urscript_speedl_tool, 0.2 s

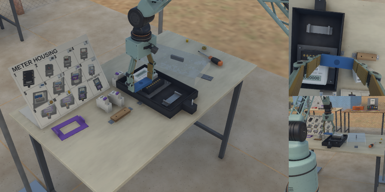R -14 858 1186, -1 100 -1, -70 -1 -71, 116. Camera 966, 0 62 78, 100 0 0

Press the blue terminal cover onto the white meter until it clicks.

speedl(in_tool([-0.016, -0.262, 0.002, -0.01, 0.00, -0.12]), a=5)
rq_move(101)
